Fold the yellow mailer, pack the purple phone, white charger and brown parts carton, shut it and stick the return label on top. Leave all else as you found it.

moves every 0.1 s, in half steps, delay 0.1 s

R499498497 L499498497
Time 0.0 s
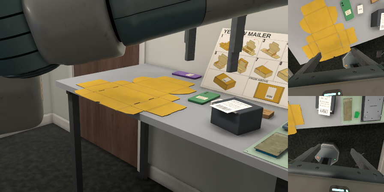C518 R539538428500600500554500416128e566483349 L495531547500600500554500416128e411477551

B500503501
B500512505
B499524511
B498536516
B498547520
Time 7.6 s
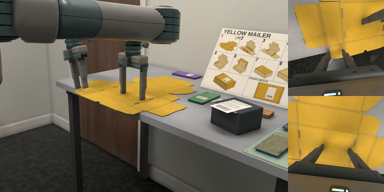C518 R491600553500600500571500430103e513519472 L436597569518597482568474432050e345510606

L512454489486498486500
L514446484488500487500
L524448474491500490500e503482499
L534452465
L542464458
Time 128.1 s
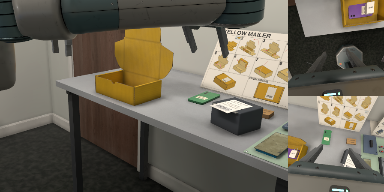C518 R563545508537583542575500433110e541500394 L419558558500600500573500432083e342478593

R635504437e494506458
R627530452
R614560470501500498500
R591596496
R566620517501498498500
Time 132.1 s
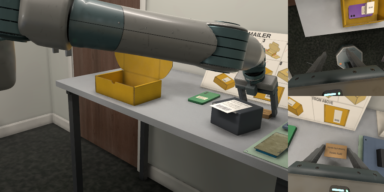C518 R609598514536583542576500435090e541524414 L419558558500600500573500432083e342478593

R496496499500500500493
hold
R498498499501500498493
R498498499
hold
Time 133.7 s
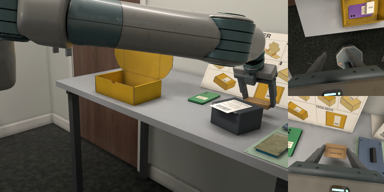C518 R603585512537583541574500433088e542517407 L419558558500600500573500432083e342478593

R364424524493536513500
R357422526494538511500
R355422525494540511500
R355422525495540509500
R355420525493542508500
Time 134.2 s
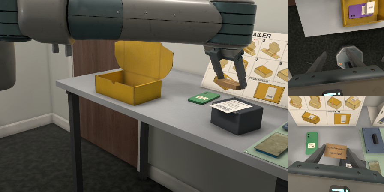C518 R576570517540587528554503416088e542509414 L419558558500600500573500432083e342478593

R355422527494542506500
R353422527494542504500e482446604
R353424527495542502500
R354428529495542502500
R354448542495542502500e449424639
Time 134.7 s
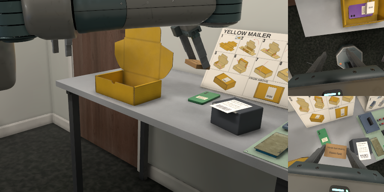C518 R549555522543589515529502404088e540500430 L419558558500600500573500432083e342478593

R353474556496544501500e430402649
R361506574495544496500e413414662
R373534584495544496500e401448667
R381554592498542495500e393484664
R386562594500540494500e387514657
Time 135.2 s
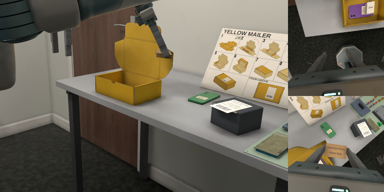C518 R519552535546589497497498400088e526484461 L419558558500600500573500432083e343478593

R388564596501540492500e372520652
R388566594501538490500e360532646
R388564596500538489500e345548638
R389562592500536487500
R404554581502532488500
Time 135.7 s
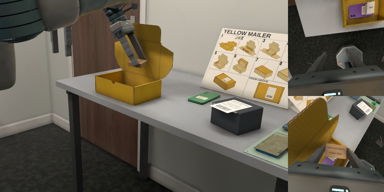C518 R494567557548585479465497406088e491491498 L419558558500600500573500432083e343478593

R422544564501524490500
R453526538502514494500
R478512515
R495504502503502499500
hold
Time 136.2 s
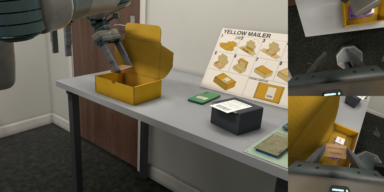C518 R481574568549583473452500412088e475499507 L419558558500600500573500432083e343478593

hold
hold
hold
R499496496
R503498492
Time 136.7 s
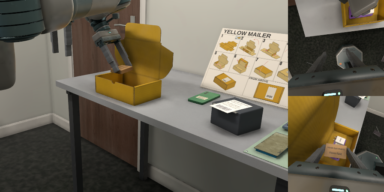C518 R481574568549583473451500413088e474500507 L419558558500600500573500432083e343478593

hold
hold
hold
hold
R499524496
R500552494
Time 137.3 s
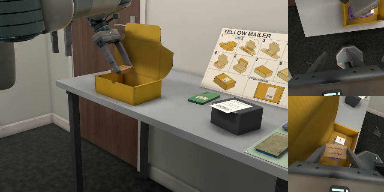C518 R481574568549583473451500413088e475500507 L419558558500600500573500432083e343478593

R500580494
R501590496
R501582498
R499566497
R499540497
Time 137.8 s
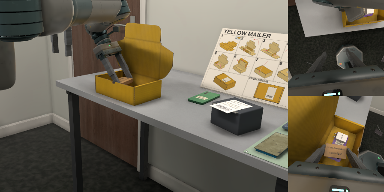C518 R481591568549583472451500413088e473511508 L419558558500600500573500432083e343478593

R499520496500498500513
hold
hold
hold
hold
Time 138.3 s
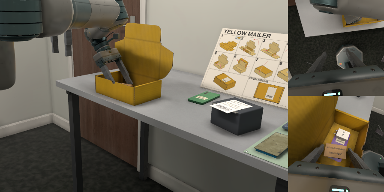C518 R481595568549583473452499412101e473513508 L419558558500600500573500432083e343478593

hold
R501486498
R501472498
R501448496
R499432496
R499422496
R503422491502502501460
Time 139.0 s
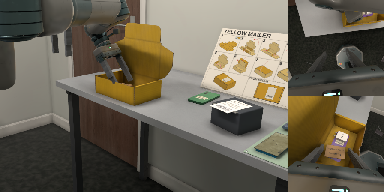C518 R481587568549583473452500412101e475506508 L419558558500600500573500432083e343478593

R527430465506504506460
R554438432512508513460
R576442404516510521470
R588444389517512523500 L506496500500496500460
R589442385517514525500 L522496523500478500460
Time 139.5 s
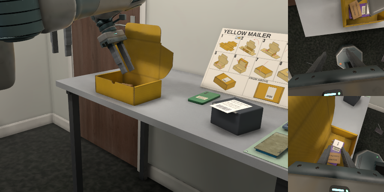C518 R490573557542588477449502414036e499493493 L419558558500600500573500432083e343478593

R587442385517514525500 L541496551499454502461
R587442385516514527500 L566496583499430502500e540500501
R592444388516514527500 L582494603499412502500e556494498
R602446402517516529500 L594492614502402501500
R612450429518516532500 L597492617502398501500
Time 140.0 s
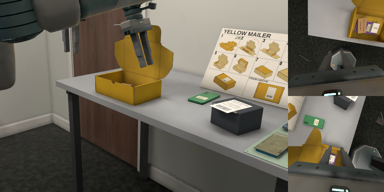C518 R507562536526595485442503419036e522486468 L428557570499600499592500460037e348478593

R617462482517516531500 L598492619502398501500
R615476534515516529500 L597494621502398501500e597502490
R597490562513514524500 L595494621504398501500e601502485
R575498563510510519500 L592494619504400501500e608508481
R545498541 L581492601504412501500e601512478
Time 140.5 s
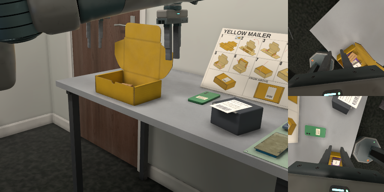C518 R532555536501600496432498427036e531490453 L451556598498600497592503540037e370478591

L563492580504430499500e588512480
L540494548504456499500
hold
hold
hold
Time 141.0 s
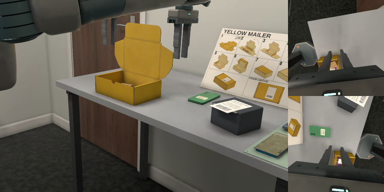C518 R536555539498600498431497428036e530491455 L461555611498600498569503572037e381480588

hold
hold
hold
L499498496
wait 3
R485498512 L514498484
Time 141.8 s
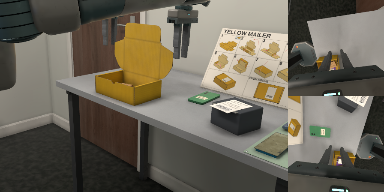C518 R536555539499600498431498428036e530491455 L461555611498600498569502572037e380479588

R470498525 L528498469
R456498540 L541498457
R451498544 L544498452
R451498542 L544498452
R457498538 L539498456
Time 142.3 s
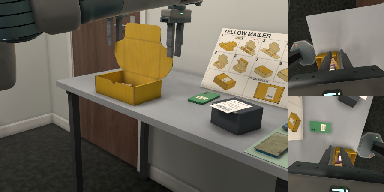C518 R528555547499600498431498428036e526491463 L469555604498600499569502572037e387479586

R470498525 L526498469
hold
hold
R498498499502500501495 L499496496500498500495
hold
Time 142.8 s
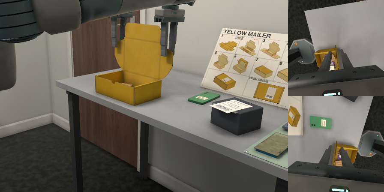C518 R525555551499600498431498428036e524491466 L473556600498600499569502572036e390479585

R499498497500500500495 L499498497500500500495
R499498497500500500495
L498498499500500500495
R499498497500500500495
L499498497500500500495
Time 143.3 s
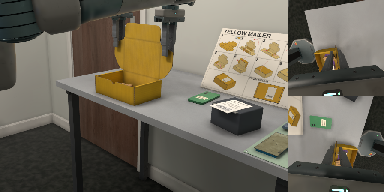C518 R525555551498600498431498428022e524491466 L473555600498600498569503572021e390479585

R499498497500500500495
L499498497500500500495
R499498497500500500495
L499498497500500500497
R499498497500500500497
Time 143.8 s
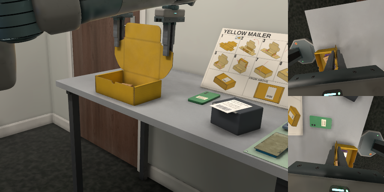C518 R525555551498600498431497428012e524491466 L473555600498600498569503572007e390479585

L499498497501500498497
R499498497500500500497
hold
hold
hold
R497498497500500500497
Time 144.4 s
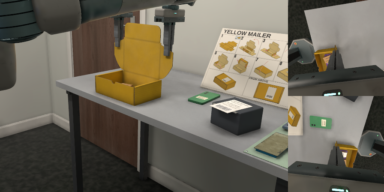C518 R525555551498600498431498428003e524491466 L473555600498600499569502572002e390479585

hold
hold
R499498497500500500504
hold
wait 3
R494498494500520500500 L494498494500480500500
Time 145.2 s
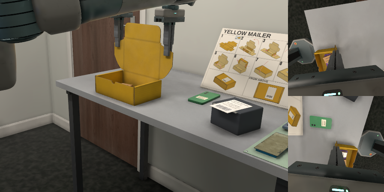C518 R525555550499600498431498428002e524491466 L473555600498600499569502572002e390479585

R487498489500542500500 L490496486500458500500
R478498484501568498500 L485496478502432501500
R471498481501588496500e507486486 L483496469503412499500e486476497
R462498482506604496500e507482481 L484498461504396495500e480466497
R455500484508614494500e507480481 L486500455507386492500e481460493
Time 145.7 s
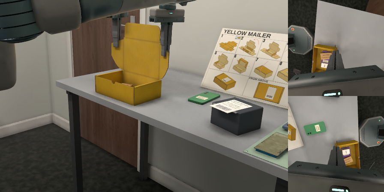C518 R522555548500600500408500461002e525489463 L470555597499600500535501594003e387477585

R452502487510616495500e506482483 L489500452506384489500e482460491
R450504491515616495500 L494502451507384486500
R453506496518610496500 L498504451507390481500
R453508496524604493500 L500506453508396477500
R455512495531590492500 L497510454511410470500
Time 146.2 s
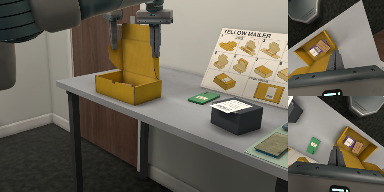C518 R511557546509599509412503548002e527484458 L469557587508599509448496585003e382465583

R457516491536574487500 L492516457515426465500e475478498
R462524482541548479500 L482524460523452459500e463504515
R465530473542524470500 L475530464532476458500e462522523
R468538470542508464500 L471538467538490458500
R471542468543504462500 L473542469540496459500e491552526
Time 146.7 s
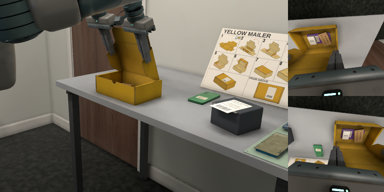C518 R504562543531590532433497574002e529482453 L466562579530590533423502564003e375464584

R475546470544502460500 L475546470540498459500e503590535
R478548473542502460500 L477548475540500459500
R481548481540500463500 L482548479537500460500e527628531
R484542486535500468500 L486542485534500465500e527636525
R487532489528502476500 L491532488525498473500e521614518
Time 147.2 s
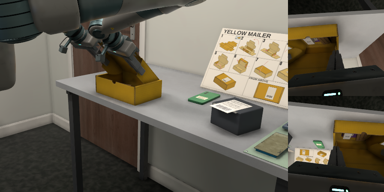C518 R499572538553564556431494572003e529494459 L461572574553564556424506565003e378485591

R490522492519502483500 L494522492517498481500e516586510
R493512495512500491500 L496512494510500489500e509546503
Le504522501
hold
R499498497500500500500
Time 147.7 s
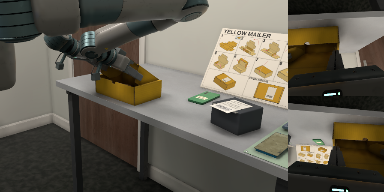C518 R498575537558554561431492572002e527501462 L461575573558554561425507565003e380496592

hold
hold
R498498499500500500522
R497496497
R486486485494498504500
R476474472488498511500e502466488
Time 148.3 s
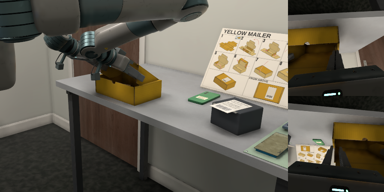C518 R498575537557555561431493572024e527501463 L461575573558554561425507565002e380496592

R470466464484500516500e501452485
R472466458483500517500
R494474451483500517500
R517476447481496512500
R526452444471476492500e518420426
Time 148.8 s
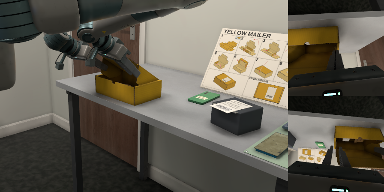C518 R494569529551567554431493572024e529493458 L461575573558554561425507565002e380496592

R521420446459452471500e500378428
R510400465446432460500e480350436
R506398489438424459500e465348443
R504414518435424467500e451354459
R503430539438428478500e446380479
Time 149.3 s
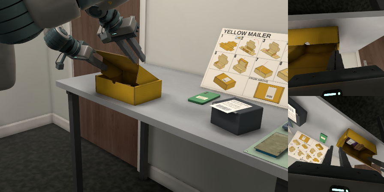C518 R498553522546574549412530537024e529469444 L461575573558555561425507565002e380496592

R500442553441432486500
R494452566443432493500
R487462578446430498500
R480470586447430500540
R468486601449426505540
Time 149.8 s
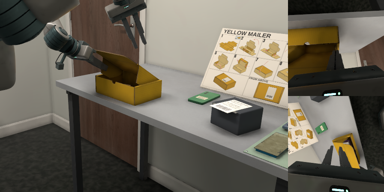C518 R497542537530590531413539469032e517451447 L461575573558554561425507565002e380496592

R454504611450424510540
R447530591460436511540
R449550550476456508540
R464548513488478504528
R480528497497490501500
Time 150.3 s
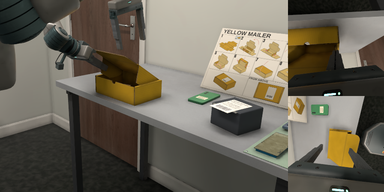C518 R488548553515598515432521430128e512461467 L461575573558554561425507565003e380496592

hold
L499498497500500500522
hold
L498498495500498500500
L488488485494498504500
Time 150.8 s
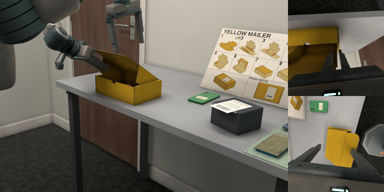C518 R487549553514598515433521428128e512462467 L460575573558554561425507565025e380496592

L478478473490498509500
L468468465486500514500e484452498
L462466463484500516500e477446498
L457470483482500515500e453446502
L449480507481500517476e423454509
